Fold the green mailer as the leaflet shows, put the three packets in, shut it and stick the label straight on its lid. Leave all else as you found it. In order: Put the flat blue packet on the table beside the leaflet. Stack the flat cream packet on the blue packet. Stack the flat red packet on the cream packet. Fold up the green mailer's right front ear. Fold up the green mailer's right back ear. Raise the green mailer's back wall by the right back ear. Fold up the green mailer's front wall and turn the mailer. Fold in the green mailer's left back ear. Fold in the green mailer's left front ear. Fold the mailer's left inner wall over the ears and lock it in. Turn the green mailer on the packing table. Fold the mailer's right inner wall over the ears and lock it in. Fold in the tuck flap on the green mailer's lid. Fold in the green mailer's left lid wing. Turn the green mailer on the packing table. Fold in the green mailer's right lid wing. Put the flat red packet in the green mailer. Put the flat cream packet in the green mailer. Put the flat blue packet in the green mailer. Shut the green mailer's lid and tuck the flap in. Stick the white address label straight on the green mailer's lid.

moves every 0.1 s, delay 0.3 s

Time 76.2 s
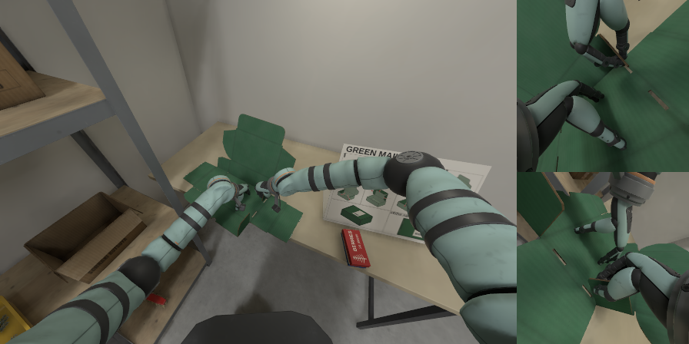C545 R506643355512598518416500555000t511532604i518542604m504542605e575560306 L484649356501600502455502411080t511508604i518416606m503415604e432610274 E497539

Lm500500502
L499505499
L499491499t502498501m500499502
L497478497499500500500t502495501m501505501
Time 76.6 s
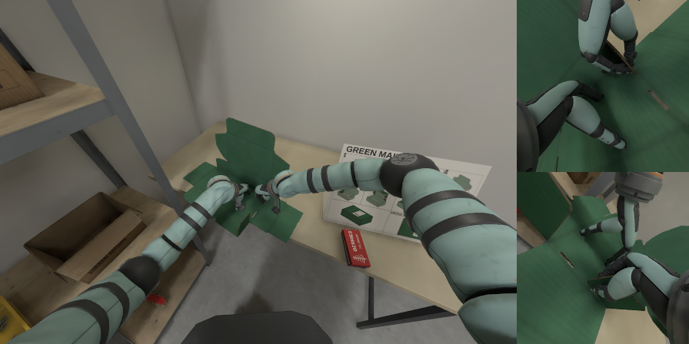C545 R505646353509599514416500555000t511532604i518542604m504542604e574561306 L484649356501600502455502411080t511508604i518416606m503415604e432610274 E497539

L492477488504501498500t501491500i500503499m501511500
R501501498 L487487477508502495500t500488500i500506499m500511500
L485493473512502493500t500490500m500512500
R500501498 L485494474514502492500t500490500i500507499m500512500
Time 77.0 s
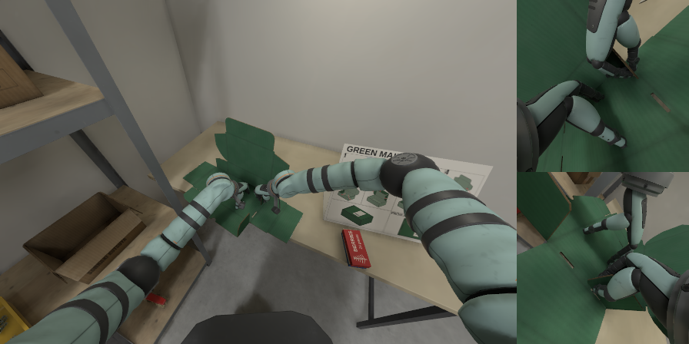C545 R505646353509599513416500555000t512533604i517543605m504542604e574560305 L484645354501600501455501411077t513506605i517418606m503415606e431610273 E497539

L486495475514503491500t500489500i500510500m500511500
L486497475514503491500i500511500m500505500
L487499474515502492500t500497500i500504500m500503500
L488501473515503492500t500498500i500505500
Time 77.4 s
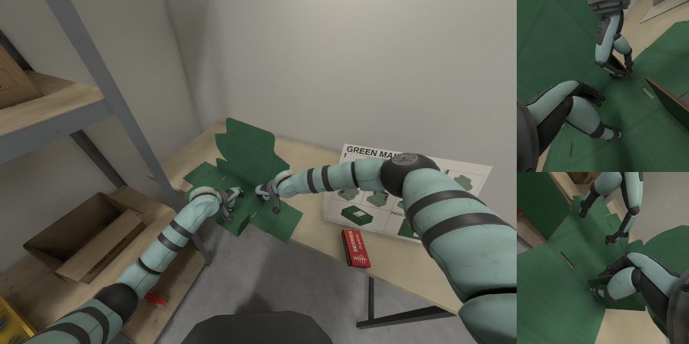C545 R505646353509599513416500555000t512533604i517543605m504542605e574560306 L478641345510598518454521414054t513494605i517425606m504430606e420617259 E497539

L488502473515503491500t500492499i500506499m500505499
L489504474515502491500t500499500i500502500m500501500
L490508475515503491500t500494499i500505499m500502499
L491511476515503491500t500502500i500499500m500499500
